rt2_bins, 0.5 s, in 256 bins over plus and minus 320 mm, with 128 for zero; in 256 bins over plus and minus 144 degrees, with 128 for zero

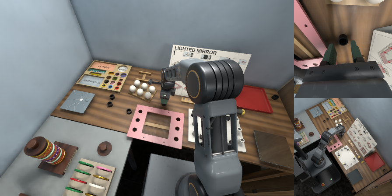R 502 169 838, -1 0 -100, 100 -9 -1, 42. Base. Head 11 52. Camera 13 181 1463, 60 12 -79, 19 -98 0

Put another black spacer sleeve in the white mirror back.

0 128 128 124 128 128 128 142 128 128 128 128 128
